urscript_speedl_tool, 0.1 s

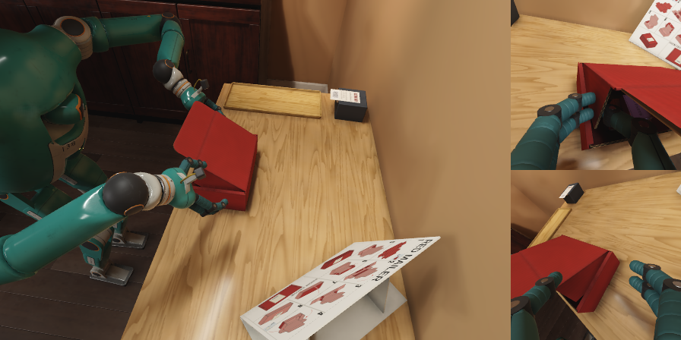R -94 545 453, 50 62 61, 44 43 -79, 90, tips 0 -54 146, 12 53 147, -12 53 147. L -102 606 759, 72 58 -38, -34 -18 -92, 0, tips 0 7 145, 12 -7 146, -12 -10 145. Base. Camera 1499, 2 73 68, 100 -3 0

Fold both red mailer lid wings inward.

speedl(in_tool([0.155, -0.020, 0.162, 0.25, -0.34, -0.04]), a=5) # right
rq_move(72) # right
set_thumb([0.000, 0.000, 0.000]) # right
set_index([0.000, 0.000, 0.000]) # right
set_middle([0.000, 0.000, 0.000]) # right
speedl(in_tool([0.000, 0.000, 0.000, 0.00, 0.00, 0.00]), a=5) # left
rq_move(255) # left
set_thumb([0.000, 0.000, 0.000]) # left
set_index([0.000, 0.000, 0.000]) # left
set_middle([0.000, 0.000, 0.000]) # left
set_base([0.000, 0.000, 0.00])
